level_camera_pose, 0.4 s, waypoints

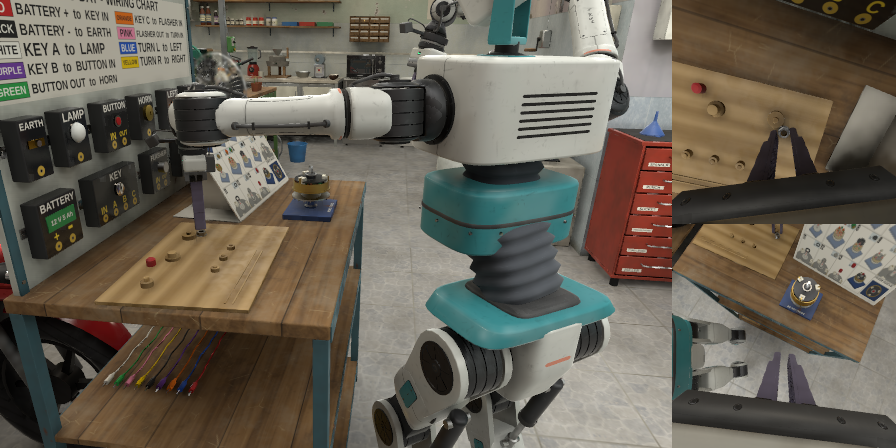R 186 175 1247, -29 96 -5, -19 0 98, 14. L -316 402 1053, 0 100 0, -30 0 95, 22. Base. Camera 1264, 0 36 93, 100 -1 0
R546544562471596495481500598014 L421601513500600500470500595022 B500500500

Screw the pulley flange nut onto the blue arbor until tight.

L421605513500600500470500595022
